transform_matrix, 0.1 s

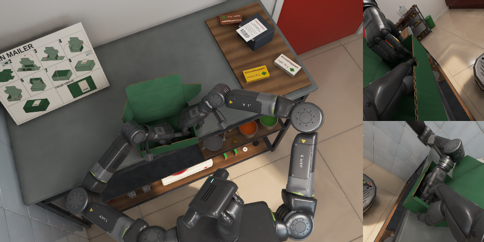R 487 29 912, 0 0 -100, -11 99 0, 26, tips 15 26 125, 21 67 125, 4 67 125, -12 68 122, -27 70 110. L 475 136 841, 2 -4 -100, -23 97 -5, 0, tips 32 -85 86, 25 -144 97, 6 -41 63, -10 -38 59, -22 -37 54. Base. Camera -51 112 2191, 41 -3 -91, -17 -98 -4
right matrix: -0.994 -0.109 0.005 0.487 -0.109 0.994 0.000 0.029 -0.005 0.000 -1.000 0.912; gripper: 0.026; thumb: 0.015 0.026 0.125; index: 0.021 0.067 0.125; middle: 0.004 0.067 0.125; ring: -0.012 0.068 0.122; little: -0.027 0.070 0.110
left matrix: -0.972 -0.235 0.016 0.475 -0.235 0.971 -0.044 0.136 -0.005 -0.046 -0.999 0.841; gripper: 0.000; thumb: 0.032 -0.085 0.086; index: 0.025 -0.144 0.097; middle: 0.006 -0.041 0.063; ring: -0.010 -0.038 0.059; little: -0.022 -0.037 0.054
base: 0.000 0.000 0.000

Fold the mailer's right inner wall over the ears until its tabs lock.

right matrix: -0.994 -0.108 0.004 0.487 -0.108 0.994 0.000 0.028 -0.004 0.000 -1.000 0.912; thumb: 0.015 0.026 0.124; middle: 0.005 0.067 0.125; little: -0.027 0.069 0.110
left matrix: -0.972 -0.234 0.009 0.475 -0.234 0.971 -0.037 0.136 -0.001 -0.038 -0.999 0.838; thumb: 0.032 -0.078 0.090; index: 0.036 -0.137 0.103; middle: 0.006 -0.042 0.066; little: -0.022 -0.038 0.055
